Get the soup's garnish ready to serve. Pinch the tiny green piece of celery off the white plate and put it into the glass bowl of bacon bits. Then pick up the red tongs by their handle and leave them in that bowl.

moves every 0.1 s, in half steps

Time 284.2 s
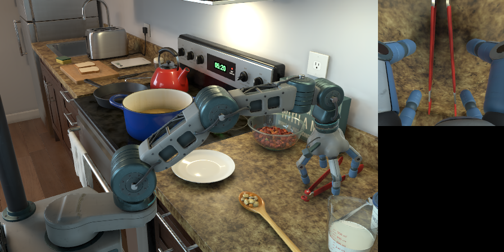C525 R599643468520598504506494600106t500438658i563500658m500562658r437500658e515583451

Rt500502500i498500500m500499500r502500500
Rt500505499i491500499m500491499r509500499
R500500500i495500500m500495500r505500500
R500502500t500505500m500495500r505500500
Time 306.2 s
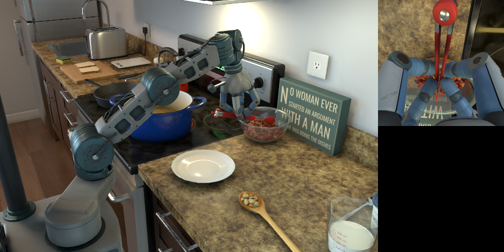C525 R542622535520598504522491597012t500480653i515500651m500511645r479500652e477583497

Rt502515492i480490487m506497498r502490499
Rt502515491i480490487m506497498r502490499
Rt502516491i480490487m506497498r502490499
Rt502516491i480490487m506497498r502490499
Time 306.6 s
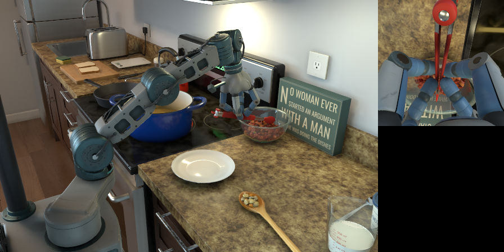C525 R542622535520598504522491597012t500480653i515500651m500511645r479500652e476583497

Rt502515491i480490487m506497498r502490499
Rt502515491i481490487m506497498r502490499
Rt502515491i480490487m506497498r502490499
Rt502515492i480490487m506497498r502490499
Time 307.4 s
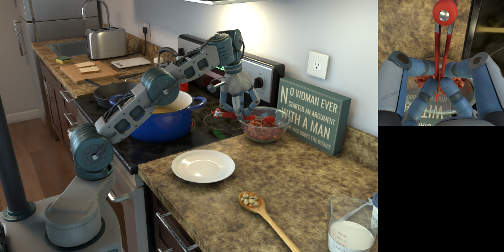C525 R542622535520598504522491597012t500480653i515500651m500511645r479500652e476583497

Rt502516491i480490486m506497498r502490499
Rt502515491i480490487m506497498r502490499
Rt502515491i481490487m506497498r502490499
Rt502515491i480490487m506497498r502490499
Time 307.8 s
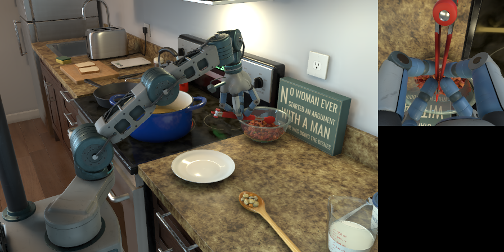C525 R542622535520598504522491597012t500480653i515500651m500511645r479500652e476583497

Rt502515492i480490487m506497498r502490499
Rt502515492i480490487m506497498r502490499
Rt502515491i481490487m506497498r502490499
Rt502515492i480490487m506497499r502490500
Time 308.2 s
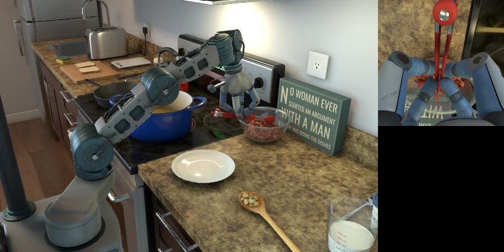C525 R542622535520598504522491597012t500480653i515500651m500511645r479500652e476583497

Rt502515491i480490486m506497498r502490499
Rt502515491i480490486m506497498r502490499
R500502500t502515491i480490487m506497498r502490499
R500506500t502515492i481490487m506497498r502490499
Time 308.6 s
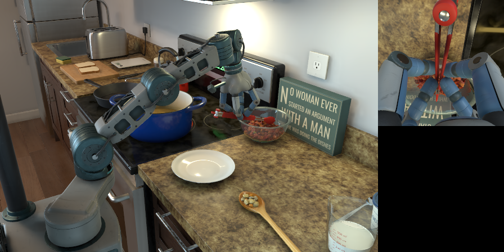C525 R542622535520598504522491597012t500480653i515500651m500511645r479500652e476583497

R500508500t502515492i481490487m506497498r502490499
R500508500t502515492i480490487m506497498r502490499
R501508498t502516491i480490486m506497498r502490499
R500508500t502515491i480490486m506497498r502490499
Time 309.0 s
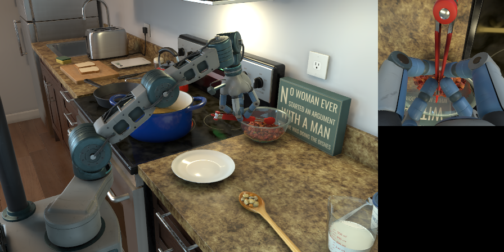C525 R542624535520598504522491597012t500480653i515500651m500511645r479500652e476585497

R500498500t502515492i481490488m506497499r502490500
Rt502514492i482490488m506497499r502490500
Rt502515492i482490488m506497498r502490499
Rt502515492i481490487m506497498r502490499
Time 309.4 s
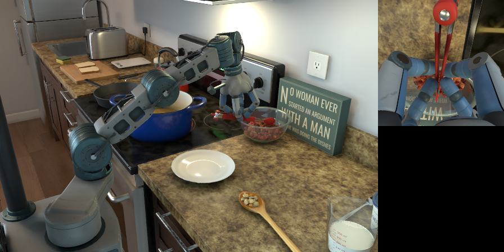C525 R542624535520598504522491597012t500480653i515500651m500511645r479500652e476584497

Rt502515492i480490487m506497498r502490499
Rt502515491i480490487m506497498r502490499
Rt502515491i480490487m506497498r502490499
Rt502515491i481490487m506497498r502490499
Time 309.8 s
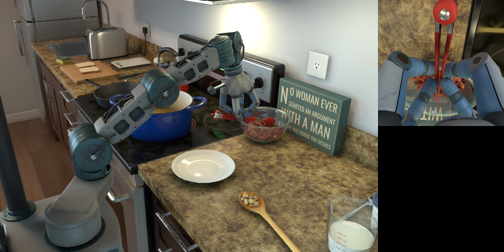C525 R542624535520598504522491597012t500480653i515500651m500511645r479500652e476584497

Rt502515492i481490488m506497498r502490500
Rt502515492i481490487m506497498r502490499
Rt502515492i481490487m506497498r502490499
Rt502515491i481490487m506497498r502490499
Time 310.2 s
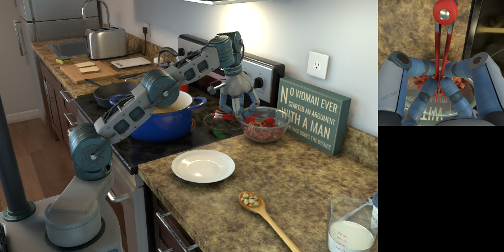C525 R542624535520598504522491597012t500480653i515500651m500511645r479500652e476584497

Rt502515491i480490487m506497498r502490499
Rt502515491i480490487m506497498r502490499
Rt502515492i481490487m506497498r502490499
Rt502515492i481490488m506497498r502490500
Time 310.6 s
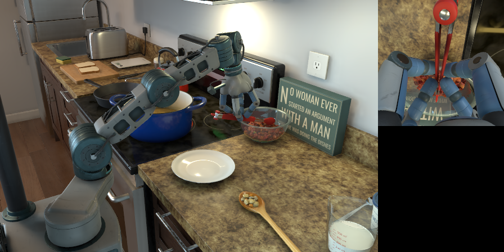C525 R542624535520598504522491597012t500480653i515500651m500511645r479500652e476584497

Rt502515492i481490487m506497498r502490499
Rt502515491i480490487m506497498r502490499
Rt502515491i480490487m506497498r502490499
Rt502515491i481490487m506497498r502490499
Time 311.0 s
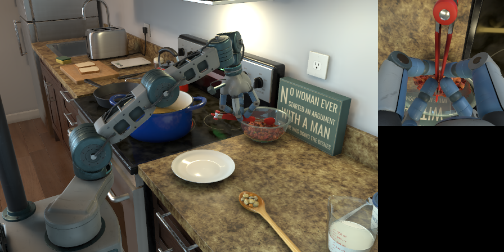C525 R542624535520598504522491597012t500480653i515500651m500511645r479500652e476584497

Rt502515492i481490488m506497498r502490500
Rt502515492i481490488m506497498r502490500
Rt502515492i481490487m506497498r502490499
Rt502515491i480490487m506497498r502490499
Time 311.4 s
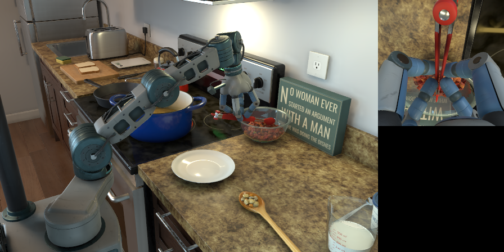C525 R542624535520598504522491597012t500480653i515500651m500511645r479500652e476584497

Rt502516491i480490487m506497498r502490499
Rt502516491i480490487m506497498r502490499
Rt502515492i481490487m506497498r502490499
Rt502515492i481490487m506497498r502490499
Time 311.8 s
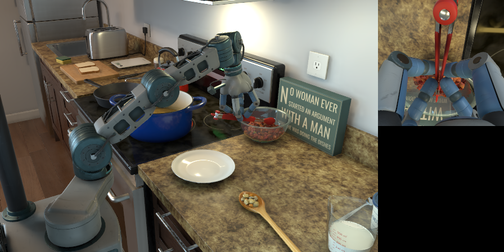C525 R542624535520598504522491597012t500480653i515500651m500511645r479500652e476584497

Rt502515491i480490487m506497498r502490499
Rt502516491i480490487m506497498r502490499
Rt502516491i480490487m506497498r502490499
Rt502515491i481490487m506497498r502490499
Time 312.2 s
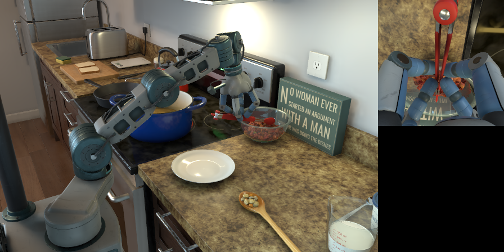C525 R542624535520598504522491597012t500480653i515500651m500511645r479500652e476584497

Rt502515492i481490487m506497498r502490499
Rt502515491i480490487m506497498r502490499
Rt502515492i480490487m506497498r502490500
Rt502515492i480490487m506497498r502490500
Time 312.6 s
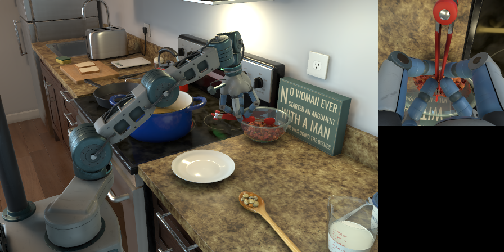C525 R542624535520598504522491597012t500480653i515500651m500511645r479500652e476584497

Rt502515491i480490487m506497498r502490499
Rt502515491i481490487m506497498r502490499
Rt502516491i481490487m506497498r502490499
Rt502515492i481490487m506497498r502490499
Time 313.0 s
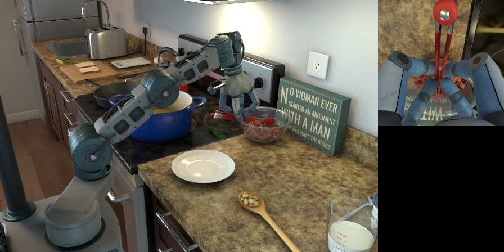C525 R542624535520598504522491597012t500480653i515500651m500511645r479500652e476584497

Rt502515492i481490487m506497498r502490499
Rt502515492i481490487m506497498r502490499
Rt502515491i480490487m506497498r502490499
Rt502516491i480490487m506497498r502490499
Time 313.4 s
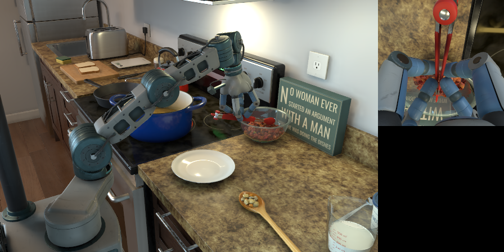C525 R542624535520598504522491597012t500480653i515500651m500511645r479500652e476584497

Rt502516491i480490487m506497498r502490499e491506505
Rt502515491i481490487m506497498r502490499e488516512
Rt502515492i481490487m506497498r502490499e487520514
Rt502515491i481490487m506497498r502490499e487532518
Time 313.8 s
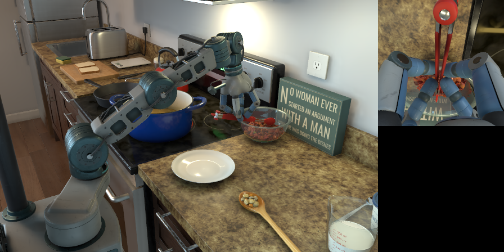C525 R543624535520598504522491597012t500480653i515500651m500511645r479500652e474586498

Rt502515492i480490487m506497498r502490500e495534517
R500502500t501510495i486497492m503498499r502497500e504538515
R501504498499502497500t500502499i497498499m501500500r500498500e502528505
R498506499500502496500t500499500i502500500m500502500r498500500
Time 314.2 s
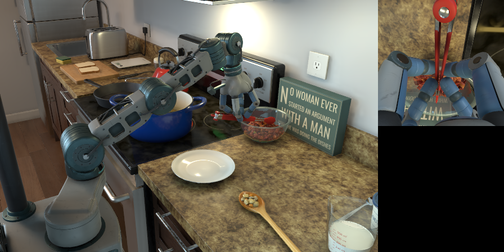C525 R542624535521598504523491597014t500479653i516500652m500511645r479500652e474592501

R498508499502500496500t500497500i503500500m500504501r496500500
R499508497t500493501i509500501m500509503r491500502
R498506499501500498500t500476503i528500504m500531509r472500504
R500504500t500468503i540500504m500545510r462500504
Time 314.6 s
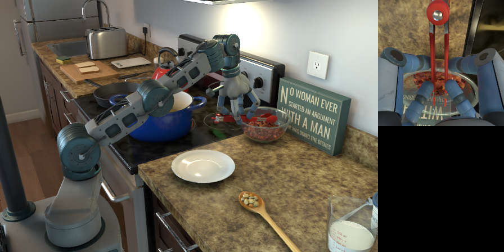C525 R542624535523597506522489597047t500463656i533500654m500529651r462500655e472593500

R501500498t500465501i541500502m500548507r462500502e502490496
R500496500t500481500i519500501m500526503r476500500e500484496
R498490499t500498501i502500501m500503501r499500501e502480496
R497486501t500507501i493500501m500492501r509500501e497482497
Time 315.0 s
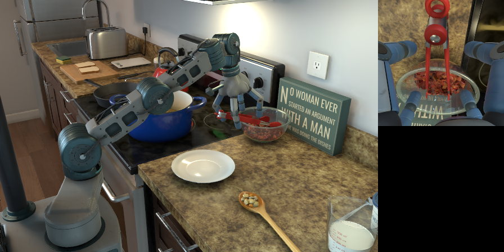C525 R542623535523597505522490597101t500441657i558500657m500560657r437500657e472591499

R500476500t500507501i494500501m500491501r511500501
R502468496502502501500t500504500
R511458490504504502500
R522456486507508503500r502500500
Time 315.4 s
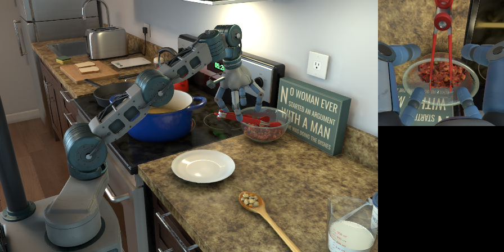C525 R543616534522597507525488596088t500446657i554500657m500553658r446500657e472585499

R531472483509512504500e511452485
R534490482511512505500e509458495
R534498478509512504500e519486502
R539500471509516504500e547528503
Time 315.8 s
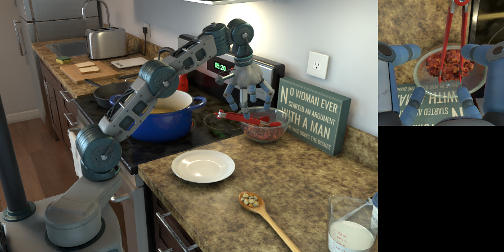C525 R550613530519597512534482592088t500446657i554500657m500553658r446500657e476577497

R552506466515520506500e569550498
R559514465516522507500e578552491
R557520466516522507500e575544485
R546520470515518506500e558532482
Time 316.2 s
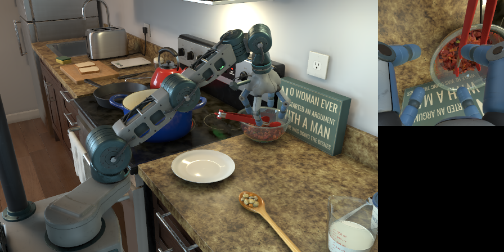C525 R561616524517597519548475584088t500446657i554500657m500553658r446500657e491587495

R537516477511514505500e545520483
R524510485507510503500e530512487
R510504493
hold
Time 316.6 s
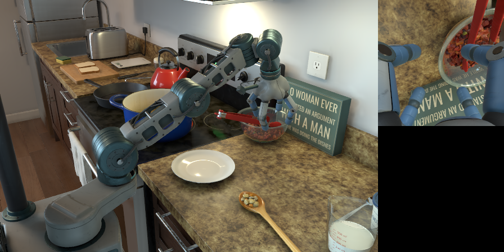C525 R566618520516596524555471578088t500446657i554500657m500553658r446500657e498590493

hold
hold
hold
hold
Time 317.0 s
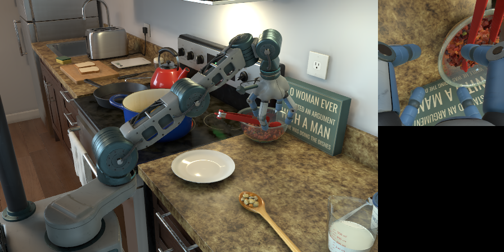C525 R566618520516596524555471579088t500446657i554500657m500553658r446500657e498590493

hold
hold
hold
hold
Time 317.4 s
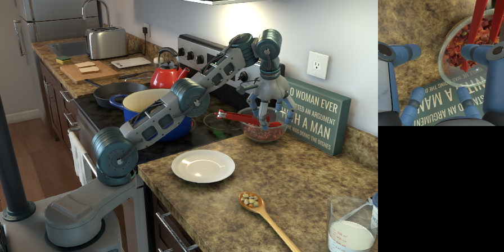C525 R566618520516596524555471579088t500446657i554500657m500553658r446500657e498590493

R507510505497492497500t500505500i495500500m500495500r505500500
R511522509496484494500t500512500i488500500m500488500r512500500e506510507
R515532511494482493500t500512500i488500500m500488500r512500500e509514510
R516536509494486493500t500512500i488500500m500488500r512500500e510516511
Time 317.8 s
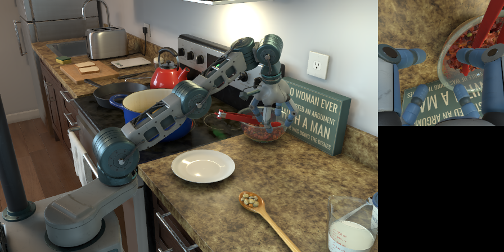C525 R569623522518596523545472585067t500457657i544500657m500543658r456500658e499592494

R512540512497492497500t500501500i498500500m500497500r502500500e510524511
R510542511t500506499i491500498m500490498r509500498e513528510
R508536508500498500500t500501500i498500500m500498500r502500500e512524508
R506528507t500507498i490500497m500490497r510500497e513520506
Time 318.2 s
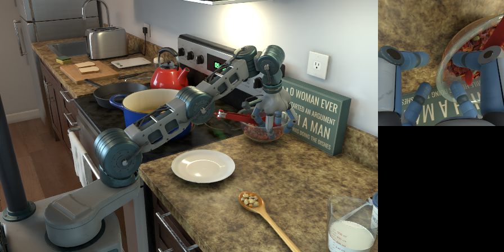C525 R571631524518596522542472586055t500462657i537500657m500536657r463500657e502598496

R504522506t500502501i498500501m500499501r502500501e507518505
R503518503t500503500i495500499m500494499r505500499e503512503
Rt500500501i502500501m500502501r498500501e504506502
hold
